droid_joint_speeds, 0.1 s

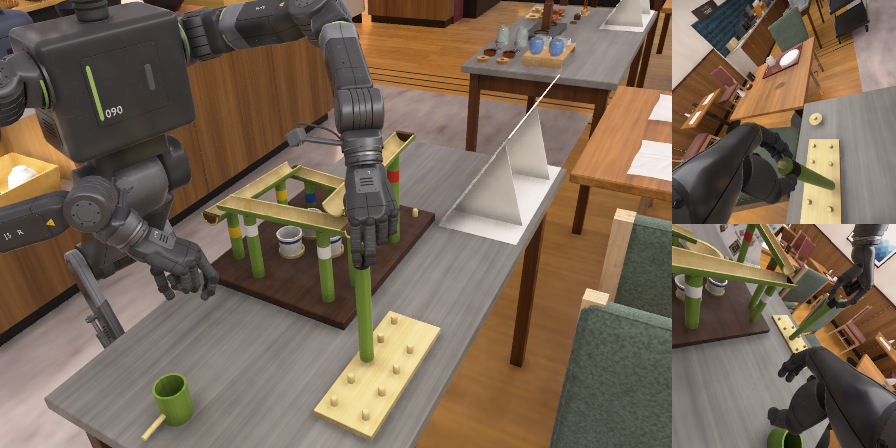R joints 50 51 -58 117 61 -63 9, 423 -133 174, 0 0 -100, 65 76 0, 45, tips 15 17 125, 23 77 126, 6 77 125, -10 41 66, -22 39 59. L joints 106 16 -124 60 122 -35 -6, 649 70 256, 0 0 -100, -78 62 0, 19, tips 15 -29 124, 24 -64 125, 6 -63 125, -10 -40 61, -20 -39 55. Torso joints 327. Base. Camera 1198 -459 801, -63 55 -54, 69 72 -6

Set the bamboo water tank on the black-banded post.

[-0.15, 0.14, 0.02, -0.47, 0.21, 0.36, -0.51, 0.26, 0.000, -0.024, 0.000, -0.003, 0.026, -0.005, 0.000, 0.026, 0.000, 0.000, 0.000, 0.000, 0.000, 0.000, 0.000, 0.26, -0.08, -0.11, 0.07, -0.09, -0.06, 0.51, 0.96, 0.000, 0.000, 0.000, 0.000, 0.000, 0.000, 0.000, 0.000, 0.000, 0.000, 0.000, 0.000, -0.002, -0.001, -0.015, 0.000, 0.000, 0.000, 0.00]
